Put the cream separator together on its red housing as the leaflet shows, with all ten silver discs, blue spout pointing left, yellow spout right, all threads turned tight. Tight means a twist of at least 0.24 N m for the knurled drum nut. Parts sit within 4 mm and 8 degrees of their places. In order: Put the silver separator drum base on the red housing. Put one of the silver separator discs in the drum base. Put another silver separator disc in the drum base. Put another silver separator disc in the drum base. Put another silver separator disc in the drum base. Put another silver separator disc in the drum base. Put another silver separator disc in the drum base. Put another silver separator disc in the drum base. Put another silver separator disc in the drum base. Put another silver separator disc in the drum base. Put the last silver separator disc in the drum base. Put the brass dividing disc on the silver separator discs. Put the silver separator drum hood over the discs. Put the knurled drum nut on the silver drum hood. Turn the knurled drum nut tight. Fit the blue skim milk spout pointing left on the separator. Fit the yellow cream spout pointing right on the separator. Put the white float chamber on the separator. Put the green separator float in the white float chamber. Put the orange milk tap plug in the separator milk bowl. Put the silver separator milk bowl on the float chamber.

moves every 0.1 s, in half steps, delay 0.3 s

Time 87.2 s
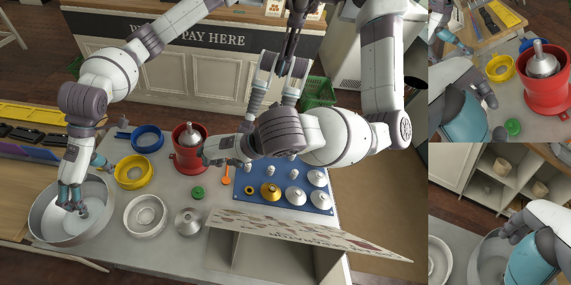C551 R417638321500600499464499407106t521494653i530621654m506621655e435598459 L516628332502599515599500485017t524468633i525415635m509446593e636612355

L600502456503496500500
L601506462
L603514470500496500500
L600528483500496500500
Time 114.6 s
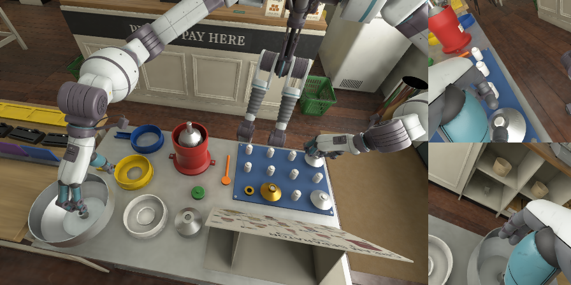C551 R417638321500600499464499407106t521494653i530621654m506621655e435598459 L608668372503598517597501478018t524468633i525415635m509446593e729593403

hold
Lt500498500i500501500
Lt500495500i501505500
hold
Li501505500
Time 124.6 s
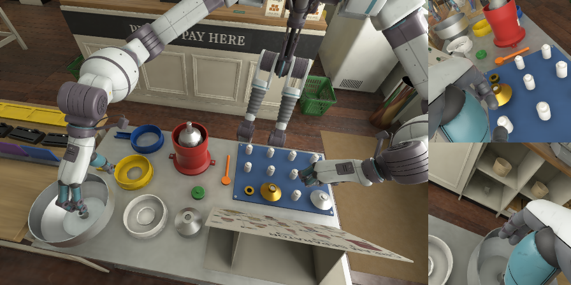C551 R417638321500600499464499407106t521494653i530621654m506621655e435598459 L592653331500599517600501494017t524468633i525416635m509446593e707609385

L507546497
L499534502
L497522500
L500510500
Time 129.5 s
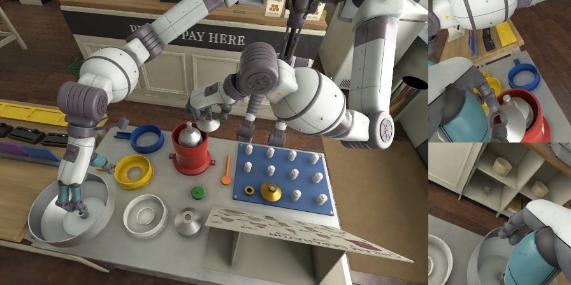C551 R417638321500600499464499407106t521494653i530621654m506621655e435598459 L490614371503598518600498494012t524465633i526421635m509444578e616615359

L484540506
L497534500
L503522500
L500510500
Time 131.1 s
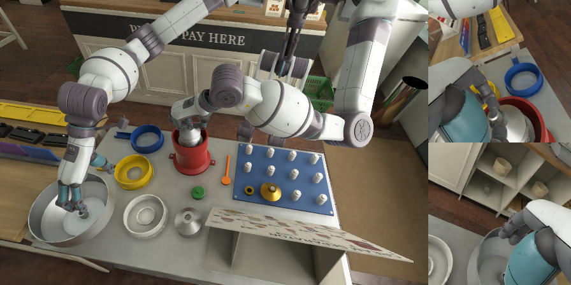C551 R417638321500600499464499407106t521494653i530621654m506621655e435598459 L482632375501599515600499494012t524465633i526421635m509444578e612621365

L500500500
hold
Lt501496499i501505498
L500498500t500499500i500502500
L500496500t500501500i500499500
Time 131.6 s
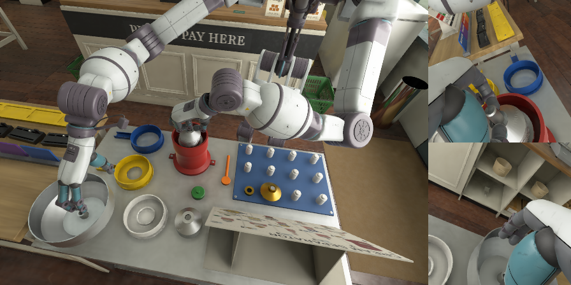C551 R417638321500600499464499407106t521494653i530621654m506621655e435598459 L482634375501599515600500494012t524465633i526421635m509444578e612622366

L500492500
L500484500t500501500i500498500
L500462500t500503500i499495500m500501505
L500442500t500505500i499494499m500501507
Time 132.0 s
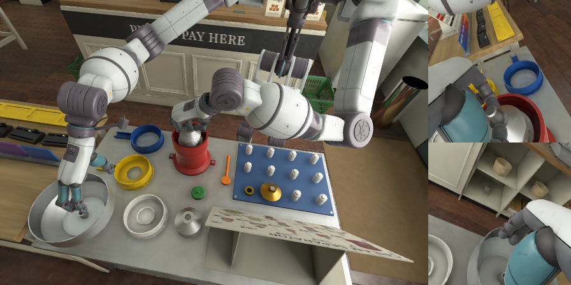C551 R417638321500600499464499407106t521494653i530621654m506621655e435598459 L482632375501599515600500494013t524466633i526420636m509444578e612622366

L507440497t500503500m500500507
L517450493498500499500m500500508
L542466479i500499500m500500507
L567480464m500500505
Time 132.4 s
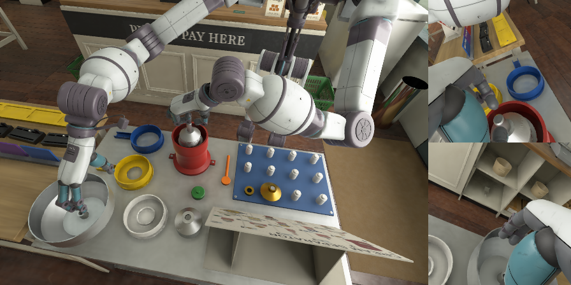C551 R417638321500600499464499407106t521494653i530621654m506621655e435598459 L482623374501599515600500494020t524470633i525414635m509445585e610618363

L586492456499500502500
L591500455m500500501
L592512453498500499500
L590522453
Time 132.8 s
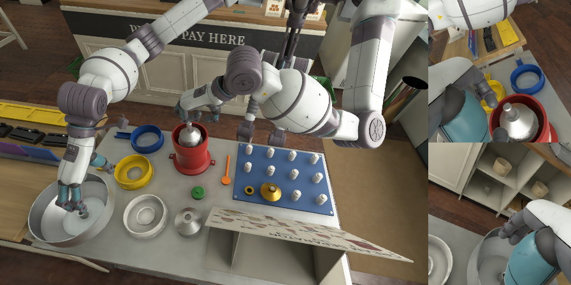C551 R417638321500600499464499407106t521494653i530621654m506621655e435598459 L497618366500599513600500495020t524470633i525414635m509445592e621616359

L586534456498500499500
L583544456
L581554459
L577560461498502499500
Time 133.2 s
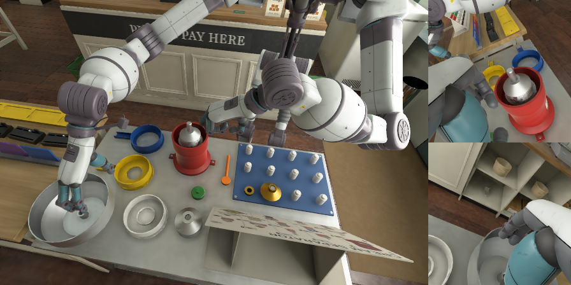C551 R417638321500600499464499407106t521494653i530621654m506621655e435598459 L516623356500599512600500495020t524470633i525414635m509445592e640617360

L574564462
L573564463498500499500
L573564463
L573564463497500500500
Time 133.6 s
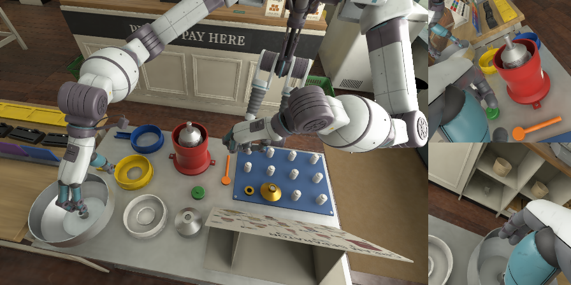C551 R417638321500600499464499407106t521494653i530621654m506621655e435598459 L531634349500599511600500494020t524470633i525414635m509445592e659619365

L571566462
L569568466
L558570470
L546572476497500500500
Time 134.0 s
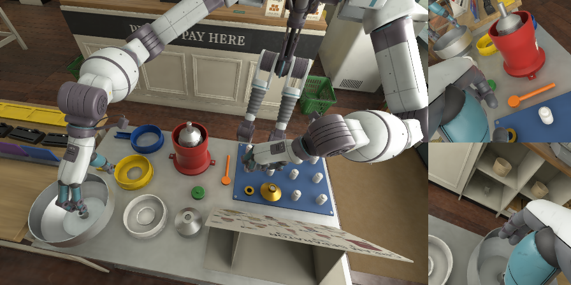C551 R417638321500600499464499407106t521494653i530621654m506621655e435598459 L546648340500600510600500494020t524470633i525414635m509445592e674620371

L524562487
L508548496
L500532500
L500522500
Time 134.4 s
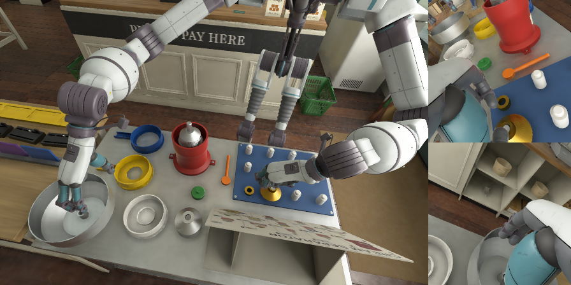C551 R417638321500600499464499407106t521494653i530621654m506621655e435598459 L556663335499600509600501494020t524470633i525414635m509445592e681621377

L500510500
hold
hold
Lt500498500i500501501
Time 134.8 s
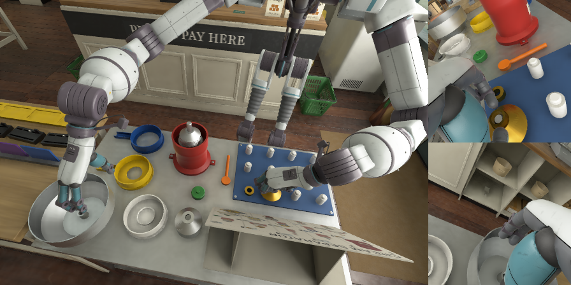C551 R417638321500600499464499407106t521494653i530621654m506621655e435598459 L556668335500600508600501494020t524470633i525414635m509445592e681623378

Lt500495500i500504501
Li500505500
Li501505500
Li501505500
Lt500499500i501505500
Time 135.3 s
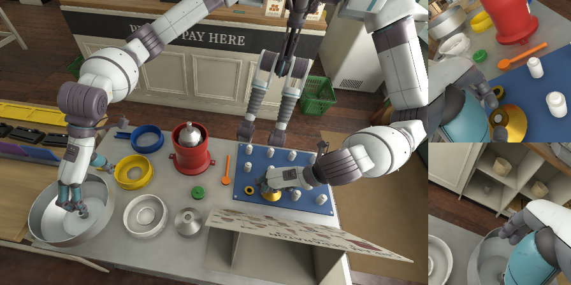C551 R417638321500600499464499407106t521494653i530621654m506621655e435598459 L556668335500600508600501494015t524466633i526417636m509445592e681623378

Lt500502500i500501500
Lt500500499i500502499
Lt501496498i501504498m500500496
Lt501494498i501506497
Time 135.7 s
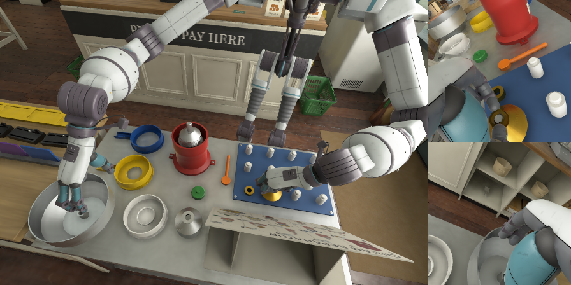C551 R417638321500600499464499407106t521494653i530621654m506621655e435598459 L556668335500600508600501494013t524466633i526421636m509445592e681623378

Lm500500496
Lt501494498i501507497m500500496
Li501506498m500500496
Li501506498m500500496
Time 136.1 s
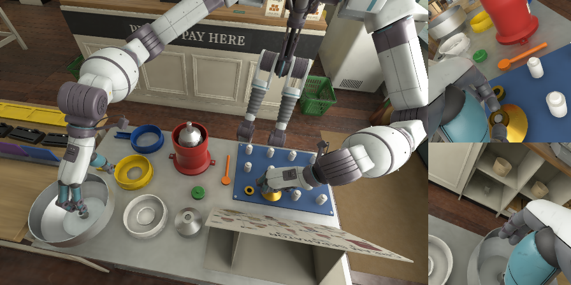C551 R417638321500600499464499407106t521494653i530621654m506621655e435598459 L556668335500600508600501494010t524464633i527423635m509445588e681623378

Lm500500496
Lm500500496
L500494500
L500484500m500499497
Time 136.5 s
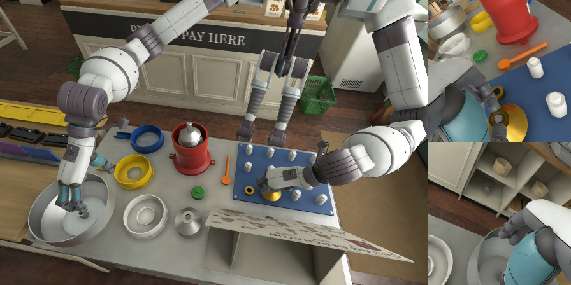C551 R417638321500600499464499407106t521494653i530621654m506621655e435598459 L556668335500600508600501494009t524464633i527423635m509445583e681623378

L500468500t500494498i501507498
L496454502
L484442508
L468436517501500498500
